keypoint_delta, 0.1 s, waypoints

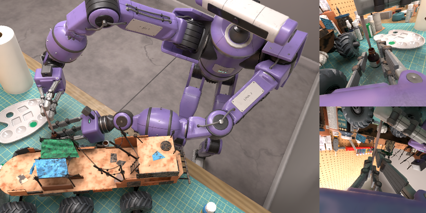R -306 695 516, 15 -1 -99, 99 -2 15, 4. L -293 827 502, -95 27 -15, -15 0 99, 35. Camera 875, 7 78 63, 100 -9 0

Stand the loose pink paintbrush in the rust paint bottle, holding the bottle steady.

R499519500507501501498501499 L500500499502501497499500507
